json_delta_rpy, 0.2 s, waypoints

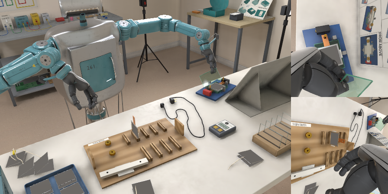R 498 -276 272, 69 -20 -69, -11 92 -37, 40, tips 15 20 124, 24 75 125, 6 75 125. L 501 524 153, 62 -63 -47, 3 -58 81, 0, tips 15 -40 124, 23 -53 125, 6 -52 125. Base. Camera 1311 -622 785, -68 54 -50, 65 76 -6

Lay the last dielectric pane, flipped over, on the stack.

{"right": {"thumb": {"thumb_x": 0.1, "thumb_y": 0.0, "thumb_z": 0.0}, "index": {"index_x": 0.0, "index_y": -0.6, "index_z": 0.0}, "middle": {"middle_x": 0.0, "middle_y": -0.6, "middle_z": 0.0}}, "left": {"position": {"x": -5.0, "y": 15.7, "z": -6.7}, "rotation": {"roll": -3.6, "pitch": 2.3, "yaw": 8.4}, "thumb": {"thumb_x": 1.9, "thumb_y": -15.9, "thumb_z": -6.0}, "index": {"index_x": -1.6, "index_y": 7.4, "index_z": -3.1}, "middle": {"middle_x": -0.7, "middle_y": 8.8, "middle_z": -4.7}}, "base": {"forward": 0.1, "left": 0.1, "turn_left": 0.0}}
